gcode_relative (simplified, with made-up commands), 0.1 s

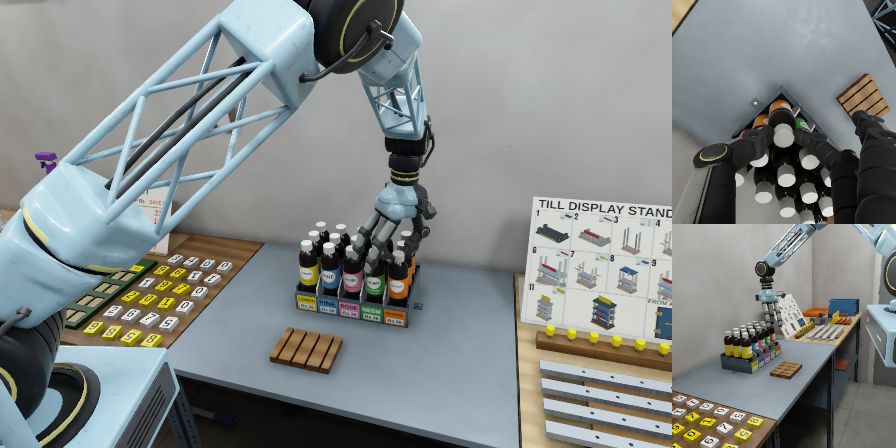R 625 -439 185, -4 6 -100, -51 86 8, 21, tips 0 -24 175, 30 97 176, 0 20 177, -30 95 176. Base. Camera -228 -406 717, 88 11 -47, 9 -99 -6

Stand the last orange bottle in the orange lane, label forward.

G91 G1 X0.1 Y0.3 Z-0.7 A0.0 B0.0 C0.0 S5.9
M100 (thumb) 0.0 -3.9 0.9
M100 (middle) 0.0 4.6 2.1
